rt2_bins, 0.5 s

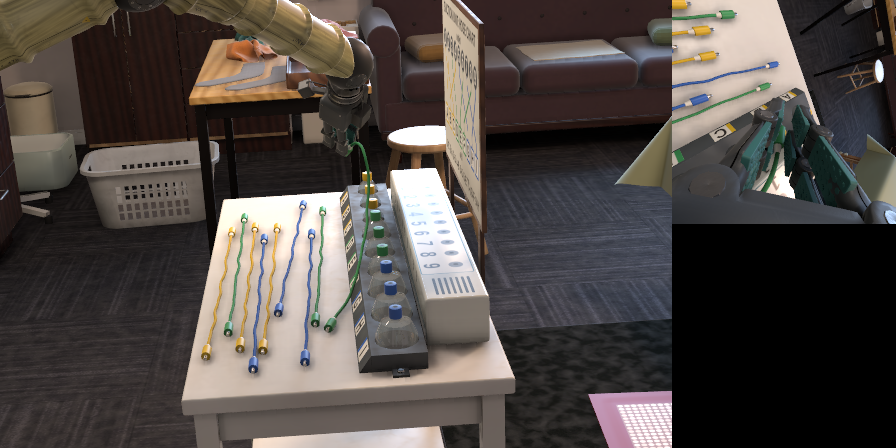R 945 45 981, 12 66 -74, 78 40 48, 13. Base. Camera 303 -1841 1515, 30 90 -33, 94 -33 -6

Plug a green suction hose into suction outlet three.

0 145 104 141 79 104 180 255 128 128 128
